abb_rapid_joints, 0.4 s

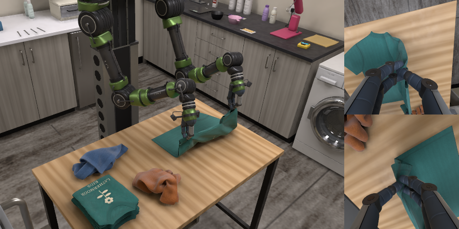R joints -24 15 105 -28 -90 -141, 558 -68 943, 0 0 -100, -92 39 0, 0, tips 0 -6 145, 12 4 147, -12 5 148. L joints 2 19 112 13 -93 165, 593 211 1010, 0 -1 -100, 95 -31 0, 0, tips 0 -2 143, 12 -5 147, -12 3 144. Torso joints 637. Base. Camera 1355 -949 1851, -60 58 -56, 67 74 5
T_ROB_R: MoveAbsJ [-23.5,15.0,105.5,-27.7,-90.3,-141.2], vmax, fine, tool0;
T_ROB_R: g_MoveTo 0.0;
T_ROB_R: Set_thumb [0.0,-5.6,145.4];
T_ROB_R: Set_index [11.5,3.8,147.3];
T_ROB_R: Set_middle [-11.5,5.3,147.7];
T_ROB_L: MoveAbsJ [1.6,19.3,111.8,12.8,-92.5,165.4], vmax, fine, tool0;
T_ROB_L: g_MoveTo 0.0;
T_ROB_L: Set_thumb [0.0,-1.8,142.9];
T_ROB_L: Set_index [11.5,-4.8,147.0];
T_ROB_L: Set_middle [-11.5,3.0,143.7];
Set_torso [636.7];
Set_base [0.0,0.0,0.0];

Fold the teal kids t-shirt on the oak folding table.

T_ROB_R: MoveAbsJ [-21.2,18.2,96.6,-26.7,-84.1,-140.4], vmax, fine, tool0;
T_ROB_R: g_MoveTo 0.5;
T_ROB_R: Set_thumb [0.0,26.1,123.1];
T_ROB_R: Set_index [11.5,-23.6,131.2];
T_ROB_R: Set_middle [-11.5,-23.0,131.4];
T_ROB_L: MoveAbsJ [1.4,22.8,99.5,12.7,-83.7,163.6], vmax, fine, tool0;
T_ROB_L: Set_thumb [0.0,-27.2,124.2];
T_ROB_L: Set_index [11.5,21.5,131.3];
T_ROB_L: Set_middle [-11.5,20.4,132.9];
Set_base [0.0,0.1,0.0];
